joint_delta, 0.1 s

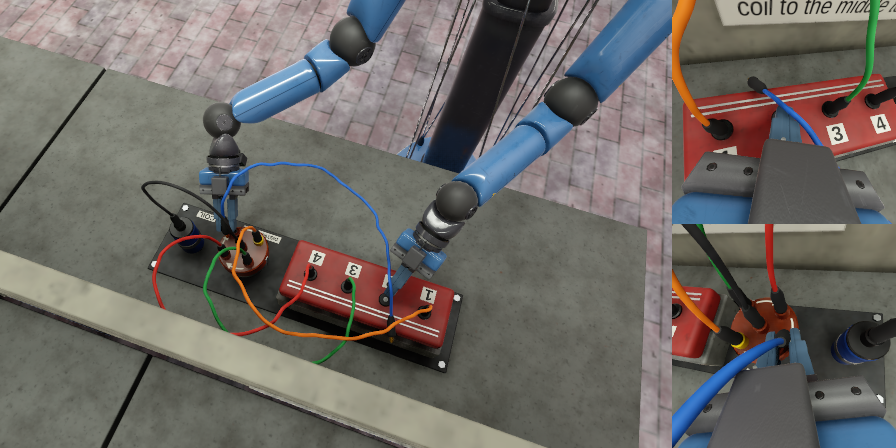R joints 41 26 61 44 -63 -69, 623 -498 136, 72 21 -67, 27 -96 0, 17. L joints -32 25 65 -11 -42 16, 658 -115 151, 70 -28 -66, -37 -93 1, 0. Torso joints 787. Base. Camera 929 -177 1007, -40 -10 -91, -30 95 3

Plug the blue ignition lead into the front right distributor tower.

R498502489498504498483 L500501512504484495500 B500500500
